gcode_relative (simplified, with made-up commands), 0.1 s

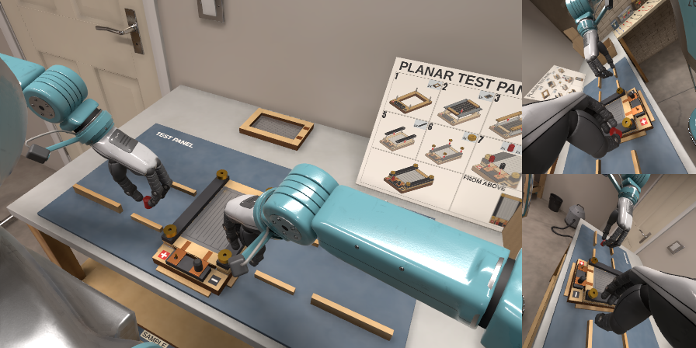R 369 -126 128, 0 1 -100, 51 86 1, 26, tips 15 26 124, 24 67 126, 7 67 125. L 381 95 134, 0 0 -100, -34 94 0, 12, tips 16 -36 122, 24 -63 124, 5 -62 124. Base. Camera 64 -313 614, 66 35 -67, 47 -88 0

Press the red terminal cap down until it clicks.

T1 G91 G1 X3.3 Y-14.3 Z2.0 A0.0 B0.1 C-2.2 S25.7
T2 G91 G1 X-8.9 Y-19.6 Z-6.4 A0.0 B0.0 C-1.1 S11.7
